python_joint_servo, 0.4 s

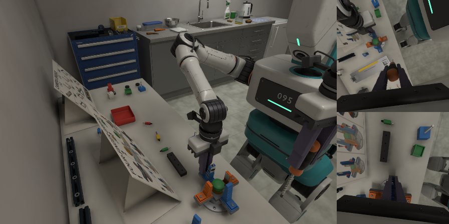R joints 117 19 -116 106 -69 69 169, 403 -56 72, 0 -1 -100, -100 3 0, 8. L joints 151 39 -113 108 -42 95 138, 333 167 305, 0 0 -100, -97 25 0, 30. Torso joints 281. Base. Camera 726 263 636, -40 -71 -57, -86 50 -2
right.servo_j([2.038, 0.328, -2.020, 1.844, -1.200, 1.211, 2.951])
right.gripper.move(0.008)
left.servo_j([2.628, 0.687, -1.964, 1.892, -0.733, 1.661, 2.400])
left.gripper.move(0.030)
torso.move(0.281)
base.move(0.000, 0.000, 0.000)

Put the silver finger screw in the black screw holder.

right.servo_j([2.070, 0.327, -2.021, 1.843, -1.168, 1.216, 2.939])
right.gripper.move(0.000)
left.servo_j([2.630, 0.687, -1.963, 1.891, -0.732, 1.663, 2.400])
left.gripper.move(0.000)
